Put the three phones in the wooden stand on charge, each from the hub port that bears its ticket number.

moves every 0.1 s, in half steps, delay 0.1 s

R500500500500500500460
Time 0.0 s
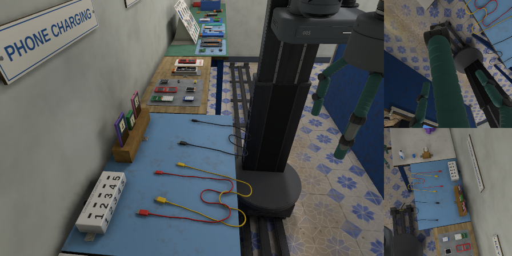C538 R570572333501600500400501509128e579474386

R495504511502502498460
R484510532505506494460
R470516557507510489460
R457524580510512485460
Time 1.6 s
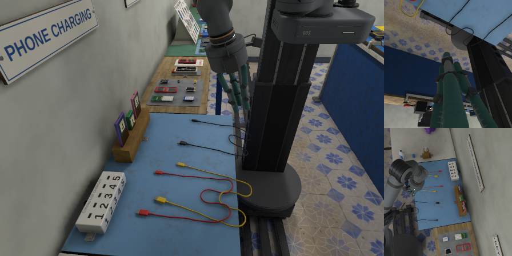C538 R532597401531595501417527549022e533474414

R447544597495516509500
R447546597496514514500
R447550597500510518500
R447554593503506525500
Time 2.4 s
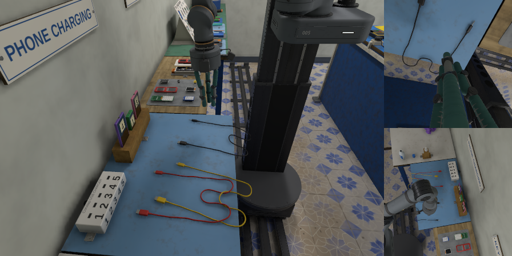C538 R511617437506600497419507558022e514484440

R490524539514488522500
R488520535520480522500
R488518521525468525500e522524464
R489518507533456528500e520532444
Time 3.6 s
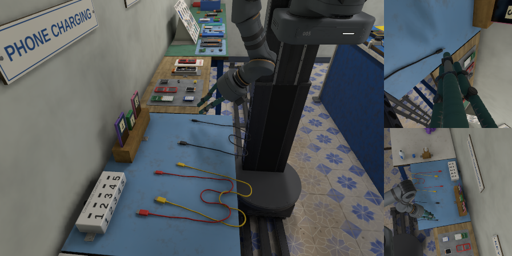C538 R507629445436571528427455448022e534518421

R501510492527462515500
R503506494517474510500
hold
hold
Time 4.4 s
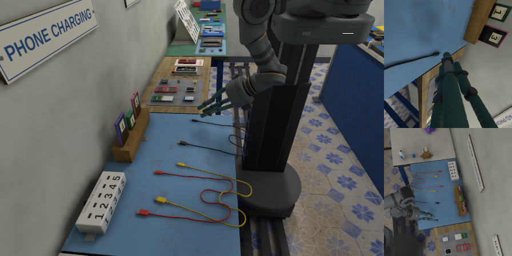C538 R507631444423561522447460425022e539532423

R480532520500502500500
R475538523
R477540522500502500500
R480538516
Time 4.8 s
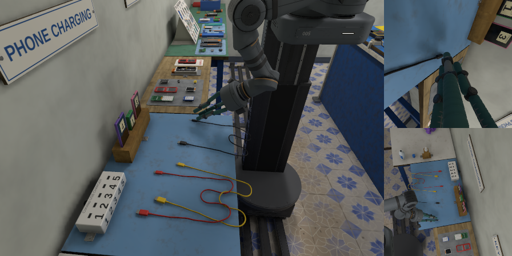C538 R502640449424560523446460426022e535540430

R487528509
R491518505
R496512502
R498508500
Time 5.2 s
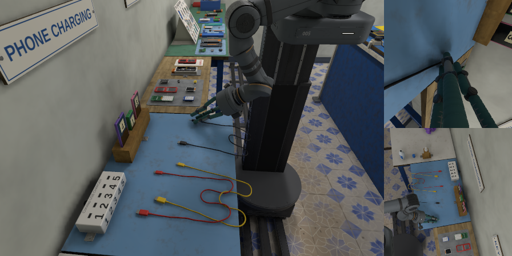C538 R500644451424560523446460426022e534544432

R498508500500500500490
R498508500500500498490
R498508500498500498490
R498508502498500500480
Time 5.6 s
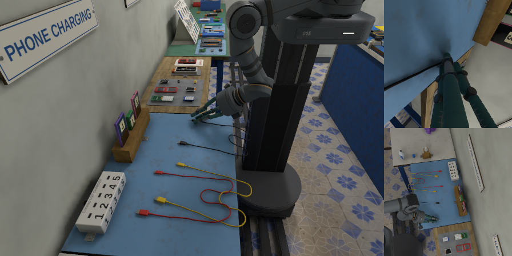C538 R500644450424560523446460426017e534544432

R498504500500500500500
hold
hold
hold
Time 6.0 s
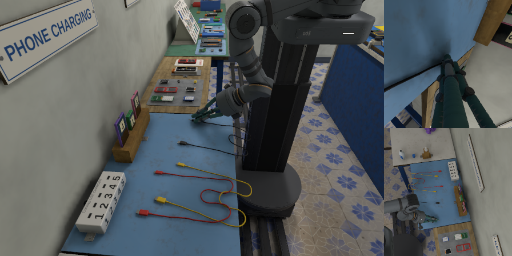C538 R500644451424560523446460426012e534544432

hold
hold
R496480500
R494456497496502502500
R491432493481510504500
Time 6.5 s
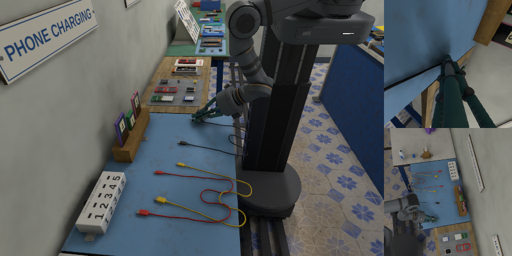C538 R500643450424560523446460426012e534543432

R485420488467520506500
R478422483453528507500
R472432479445530506500
R466442476443532506500
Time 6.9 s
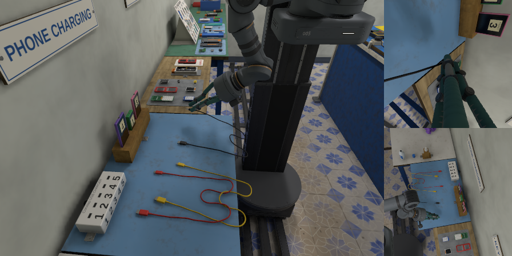C538 R496627448425563519439443445012e532525433

R464448476441534506500
R463454474439534503500
R461460474439536501500
R457464473440540499500
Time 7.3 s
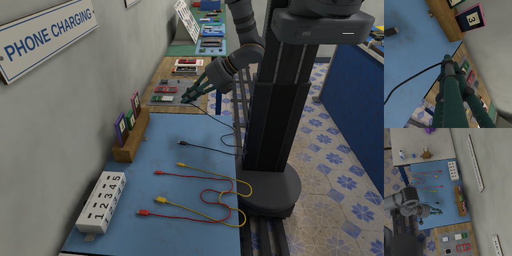C538 R489615442426567510433427492012e532508435

R455468471440542497500
R455472471440546495500
R455474473442550496500
R451474472442556496500
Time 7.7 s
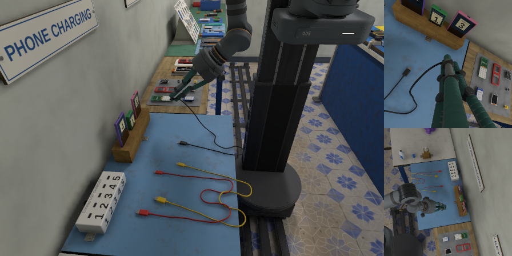C538 R479608436430571503438436545012e532497434

R451476470442560496500
R451478472442562494500
R449478474444564496500
R444480476446568496500
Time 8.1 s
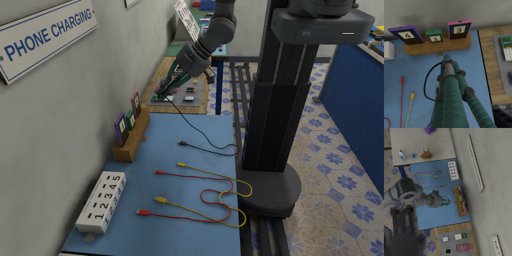C538 R469603430434575502467468589012e533490430

R440482477446568496500
R434488481448566498500
R431496488452564499500
R432514498458554497500
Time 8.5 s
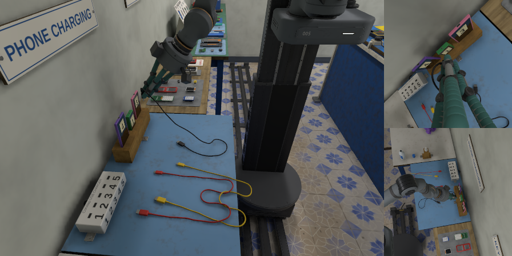C538 R456600425438578505517507598012e530490426

R437530505466542498500
R457538507480526500500
R479536504492510501500
R496522500
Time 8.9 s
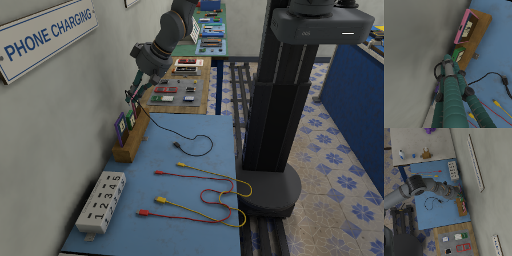C538 R443605425441581505548529583012e520496427

hold
hold
R500502504
R500502502500500500500
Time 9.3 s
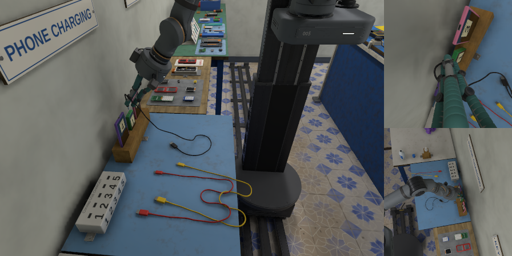C538 R442608425441580505548531582012e519500427

hold
R501502494
R499506490498500502500
R499508492
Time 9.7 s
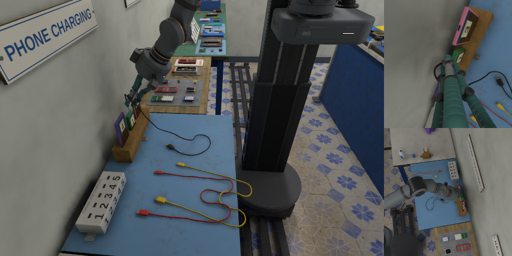C538 R442608425441580505548531582012e519500427

R500508496
R500508500
R500510500
R500510500
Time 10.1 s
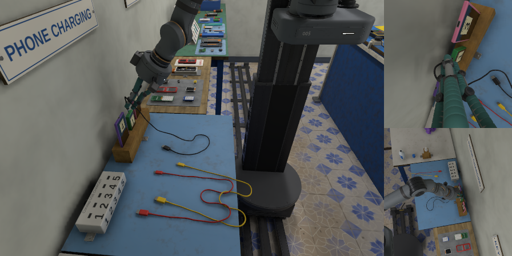C538 R442610424440580504548532582012e520502427

R500510500
R502514500
R502518500
R500522500
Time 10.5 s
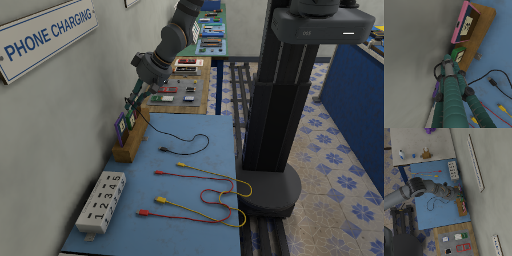C538 R442611424439579504547532582012e520504426

R500526500
hold
R502526498499500494500
hold
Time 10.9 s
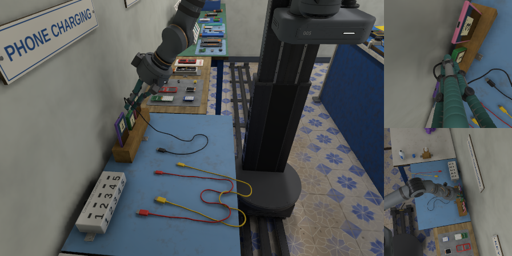C538 R442611424438578504547533582012e520505426

hold
R504516498
R504508500
R502498500
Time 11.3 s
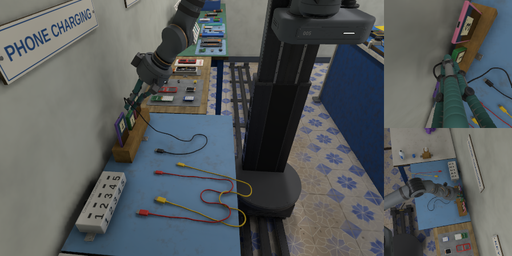C538 R442611424439579504547533582012e520504427

R504490500
R502488500
hold
hold
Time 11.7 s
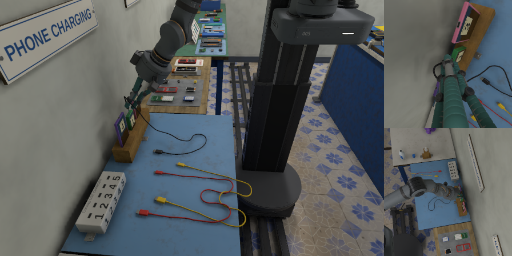C538 R442609424440580504548532582012e520501427

R498500500
hold
hold
hold
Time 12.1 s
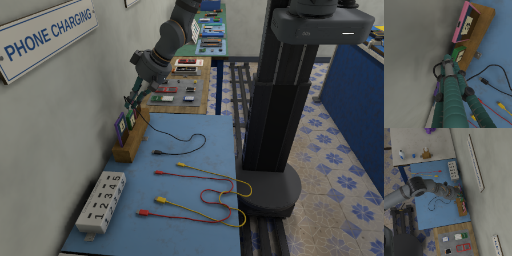C538 R442609424440580504548532582012e520501427

R500502498498498502500
R500506498498498504500
R500506498
R500508500
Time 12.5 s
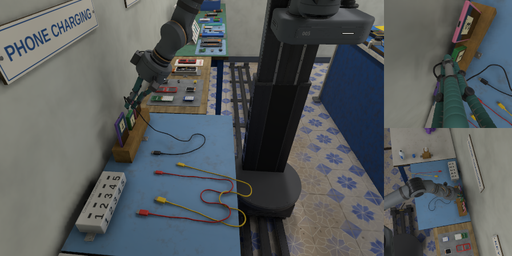C538 R442610423439579502547534582012e522503427

R498510500
R500510500
R502510500
R502510500
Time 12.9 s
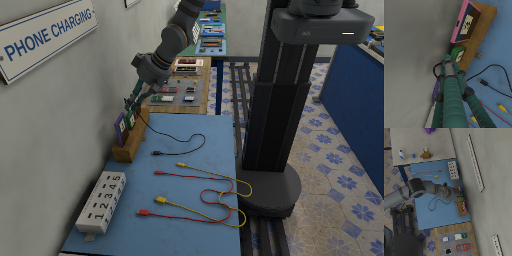C538 R442611423439579502547534582012e522505427

R500512500
R500514500
hold
hold
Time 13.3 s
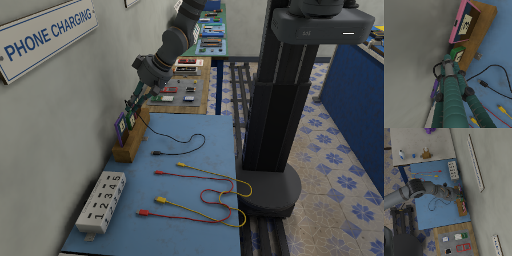C538 R442613423438579502546534582012e522506427

hold
hold
R500516500
R500524500
R500526500
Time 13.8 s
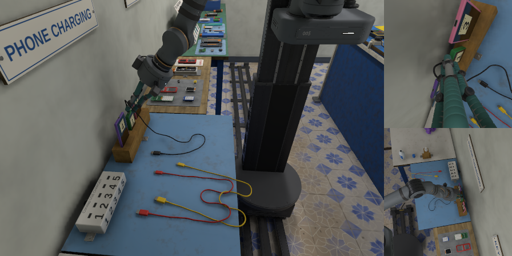C538 R442613423438579502546534582012e522507427

R500524500
hold
hold
R502516500
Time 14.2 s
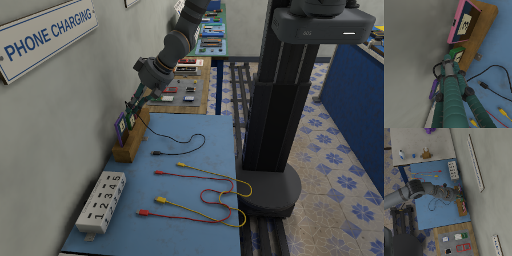C538 R442614423437578502546535582012e522509427

R502510500
R502506500
R502502500
hold
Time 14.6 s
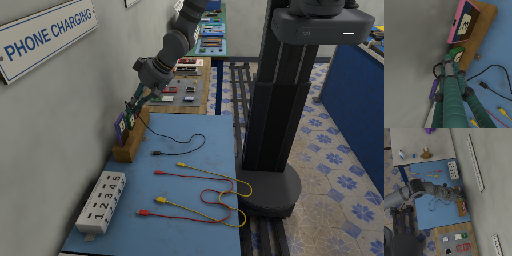C538 R442614423438578503546534582012e522508427

R500502500
hold
hold
R500506500
R500508500
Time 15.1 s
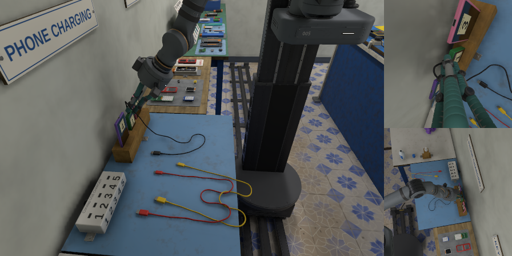C538 R442614423439579502547534582012e521507427

R500512498500494500500
R500516500500490498500
R500518498498504498500
R500518496498518498500
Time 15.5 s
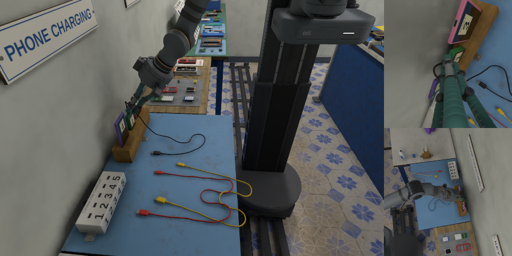C538 R442614423438578500543534583012e523509428

R500522498500510496500
R500526500501496494500
R500526500499492494500
hold
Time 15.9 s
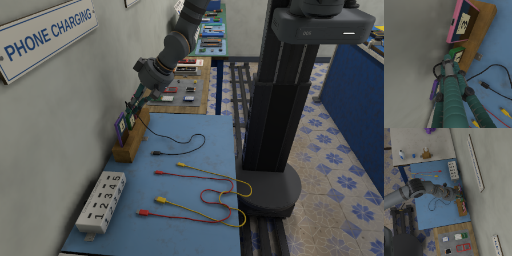C538 R442614423437577503547535581012e522509426

R500518500
R500510500
R500504500
R500502500
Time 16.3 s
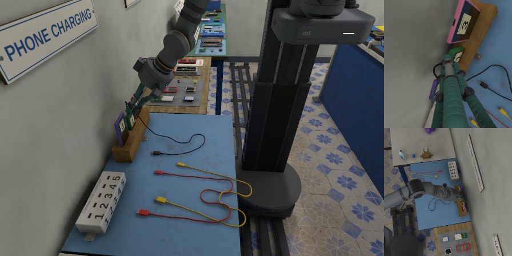C538 R442614423438578503546534582012e522508427

R502500500
hold
hold
hold
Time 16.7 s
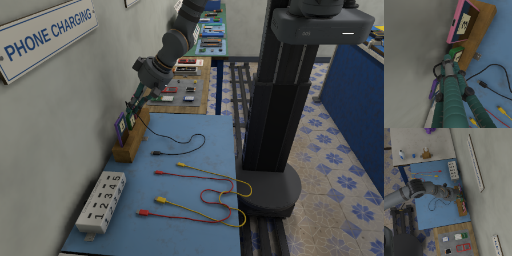C538 R442614423439579502547534582012e521507427

R498500500500500500510
R498500500500500500508
hold
R500500500
R508492499
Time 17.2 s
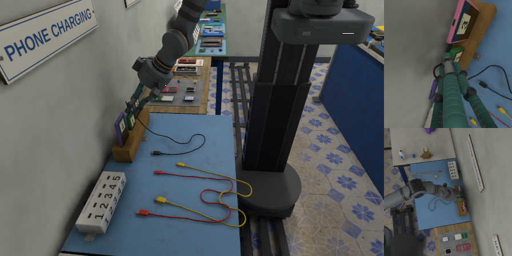C538 R442614423439579502547534582020e521507427

R522478498
R541458496
R563442495
R579434493
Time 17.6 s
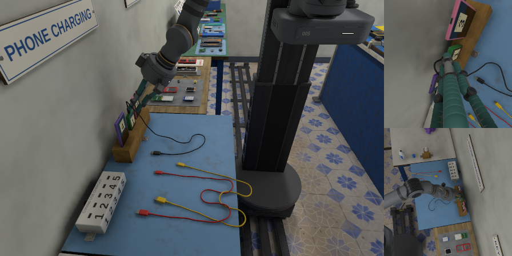C538 R447610423439579502547534582020e526502427

R587430492
R587434494
R581442495
R567454495
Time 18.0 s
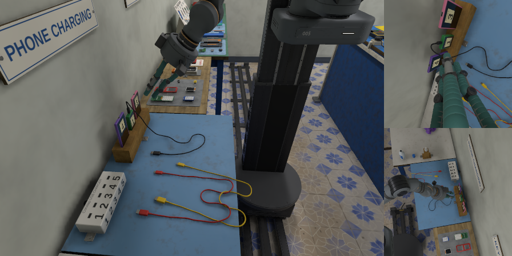C538 R467593421438579502546534582020e546483426

R549466495
R528482497
R510494501
hold
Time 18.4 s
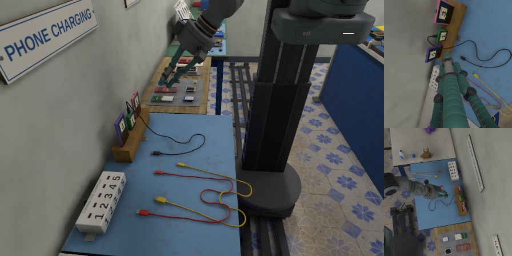C538 R476587420438579502546534582020e552478425

hold
hold
hold
B505500498
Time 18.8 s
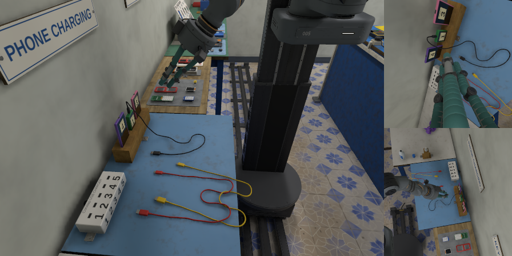C538 R476587421439579502547534582020e552478425

B516500494
B531500488
B545500483
B554501479
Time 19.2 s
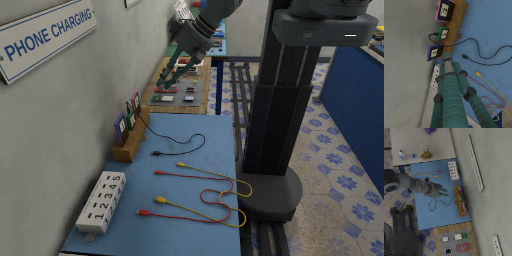C538 R472586413439579504549534580020e548478415

B559502477
B559503476
B556504478
B548504481
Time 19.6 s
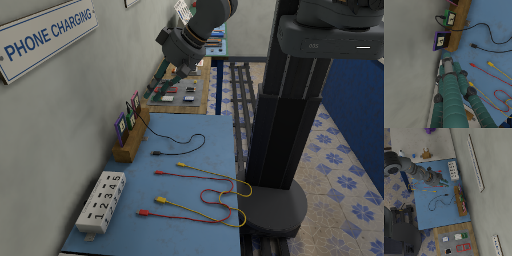C538 R467587398439579508554534577020e543478399

B537504485
B524503490
hold
hold
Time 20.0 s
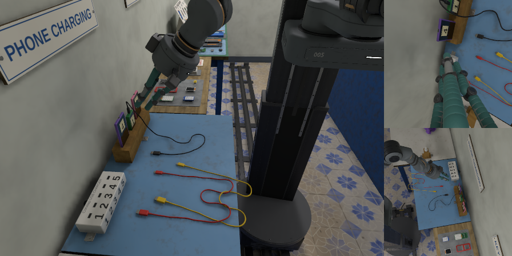C538 R463587388440579511557533575020e539478384

hold
hold
hold
hold
